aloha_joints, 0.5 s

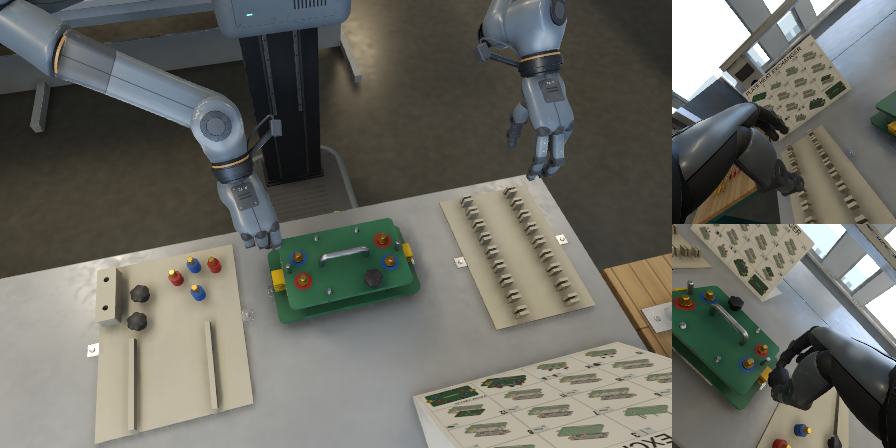R joints 82 73 -98 126 42 -52 81, 558 -133 147, -1 -1 -100, 98 18 -1, 13, tips 15 25 123, 25 65 125, 6 44 64, -13 42 57. L joints 34 108 -47 130 49 -38 67, 558 339 239, 18 0 -98, -98 0 -18, 67, tips 16 -5 124, 27 -88 125, 6 -88 125, -13 -40 67. Torso joints 626. Base. Camera 941 -112 803, -50 14 -86, 25 97 2
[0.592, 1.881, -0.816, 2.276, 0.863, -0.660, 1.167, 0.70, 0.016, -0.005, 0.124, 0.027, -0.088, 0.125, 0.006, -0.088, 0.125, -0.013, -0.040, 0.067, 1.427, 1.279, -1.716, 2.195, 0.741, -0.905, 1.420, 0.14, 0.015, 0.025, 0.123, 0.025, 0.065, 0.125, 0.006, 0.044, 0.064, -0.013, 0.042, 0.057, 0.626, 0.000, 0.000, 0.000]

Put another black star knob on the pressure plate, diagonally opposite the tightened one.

[0.591, 1.880, -0.817, 2.277, 0.857, -0.660, 1.171, 0.70, 0.017, -0.005, 0.124, 0.027, -0.088, 0.125, 0.006, -0.088, 0.125, -0.013, -0.040, 0.067, 1.434, 1.089, -1.722, 2.117, 0.747, -0.771, 1.226, 0.00, 0.021, 0.041, 0.119, 0.024, 0.049, 0.120, 0.006, 0.045, 0.063, -0.013, 0.043, 0.056, 0.628, 0.000, 0.000, 0.000]
